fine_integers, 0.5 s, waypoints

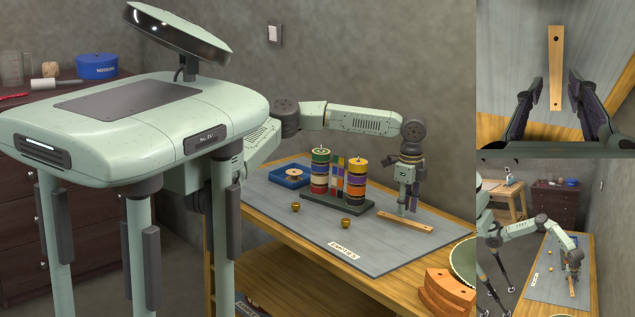R 745 -286 62, 0 0 -100, 100 -3 0, 42. Base. Camera -832 -916 866, 73 58 -37, 62 -79 0
74482,-28590,6195,22560,21822,-34,4178,0,0,0

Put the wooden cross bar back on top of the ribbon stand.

74482,-28590,2995,22539,21806,-44,4242,19,-5,0
